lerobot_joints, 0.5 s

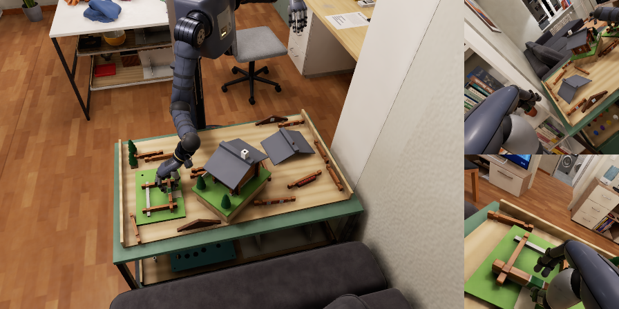R joints -4 21 53 95 -23 -99 91, 200 -695 75, 11 -20 -97, -82 -57 2, 22, tips 14 28 124, 24 65 125, 6 66 125, -10 41 59, -22 40 54. L joints 30 66 -6 135 99 -71 -6, 389 190 379, 13 -22 -97, -48 84 -26, 96, tips 15 12 123, 21 -106 124, 4 -106 125, -13 -107 122, -28 -104 102. Torso joints 719. Base. Camera 761 -1304 1144, -28 61 -74, 91 42 -1
{"right_j1.pos": -4.0, "right_j2.pos": 20.9, "right_j3.pos": 52.6, "right_j4.pos": 95.3, "right_j5.pos": -23.4, "right_j6.pos": -98.6, "right_j7.pos": 90.8, "right_grip.pos": 23, "right_thumb_x.pos": 14.3, "right_thumb_y.pos": 28.2, "right_thumb_z.pos": 124.0, "right_index_x.pos": 24.2, "right_index_y.pos": 65.4, "right_index_z.pos": 125.3, "right_middle_x.pos": 6.1, "right_middle_y.pos": 65.7, "right_middle_z.pos": 124.8, "right_ring_x.pos": -9.7, "right_ring_y.pos": 40.9, "right_ring_z.pos": 59.0, "right_little_x.pos": -22.0, "right_little_y.pos": 40.5, "right_little_z.pos": 53.7, "left_j1.pos": 30.2, "left_j2.pos": 65.7, "left_j3.pos": -6.0, "left_j4.pos": 134.8, "left_j5.pos": 98.6, "left_j6.pos": -71.4, "left_j7.pos": -6.2, "left_grip.pos": 100, "left_thumb_x.pos": 15.1, "left_thumb_y.pos": 12.0, "left_thumb_z.pos": 123.1, "left_index_x.pos": 21.1, "left_index_y.pos": -105.7, "left_index_z.pos": 124.2, "left_middle_x.pos": 4.0, "left_middle_y.pos": -106.2, "left_middle_z.pos": 125.3, "left_ring_x.pos": -12.5, "left_ring_y.pos": -106.9, "left_ring_z.pos": 121.5, "left_little_x.pos": -28.1, "left_little_y.pos": -104.4, "left_little_z.pos": 102.2, "t1.pos": 718.8, "forward.pos": 0.0, "left.pos": 0.0, "turn_left.pos": 0.0}

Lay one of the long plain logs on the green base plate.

{"right_j1.pos": -1.1, "right_j2.pos": 32.9, "right_j3.pos": 47.2, "right_j4.pos": 102.8, "right_j5.pos": -12.8, "right_j6.pos": -107.7, "right_j7.pos": 71.4, "right_grip.pos": 25, "right_thumb_x.pos": 15.3, "right_thumb_y.pos": 27.5, "right_thumb_z.pos": 124.0, "right_index_x.pos": 24.2, "right_index_y.pos": 66.2, "right_index_z.pos": 125.3, "right_middle_x.pos": 6.0, "right_middle_y.pos": 66.3, "right_middle_z.pos": 124.8, "right_ring_x.pos": -9.7, "right_ring_y.pos": 40.4, "right_ring_z.pos": 64.9, "right_little_x.pos": -21.6, "right_little_y.pos": 40.0, "right_little_z.pos": 57.8, "left_j1.pos": 30.3, "left_j2.pos": 65.7, "left_j3.pos": -6.0, "left_j4.pos": 134.7, "left_j5.pos": 98.7, "left_j6.pos": -71.5, "left_j7.pos": -6.2, "left_grip.pos": 100, "left_thumb_x.pos": 15.0, "left_thumb_y.pos": 12.0, "left_thumb_z.pos": 123.1, "left_index_x.pos": 21.1, "left_index_y.pos": -105.6, "left_index_z.pos": 124.2, "left_middle_x.pos": 4.0, "left_middle_y.pos": -106.2, "left_middle_z.pos": 125.3, "left_ring_x.pos": -12.6, "left_ring_y.pos": -106.9, "left_ring_z.pos": 121.5, "left_little_x.pos": -28.2, "left_little_y.pos": -104.4, "left_little_z.pos": 102.2, "t1.pos": 718.4, "forward.pos": 0.0, "left.pos": 0.0, "turn_left.pos": 0.0}
